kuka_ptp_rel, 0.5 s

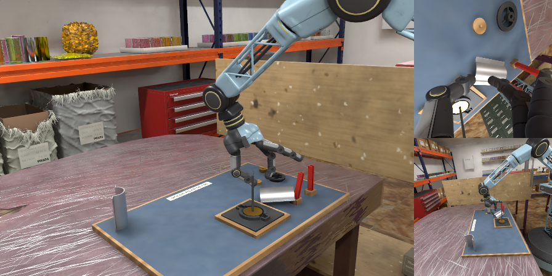R joints -30 59 -31 79 15 70 133, 752 86 92, -32 -25 -91, -63 -66 41, 26, tips 0 -28 175, 30 120 161, 0 21 177, -30 123 157. Torso joints 509. Base. Camera 200 962 523, 63 -72 -29, -76 -65 -3

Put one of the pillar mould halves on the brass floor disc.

PTP_REL {A1 2.23, A2 14.11, A3 -1.40, A4 -21.87, A5 -3.67, A6 25.86, A7 12.22}
GRIP(27.7)
SET_thumb({thumb_x 0.0, thumb_y -3.1, thumb_z 2.0})
SET_index({index_x 0.0, index_y 2.0, index_z -1.1})
SET_middle({middle_x 0.0, middle_y 10.2, middle_z 3.3})
SET_ring({ring_x 0.0, ring_y 3.5, ring_z -2.5})
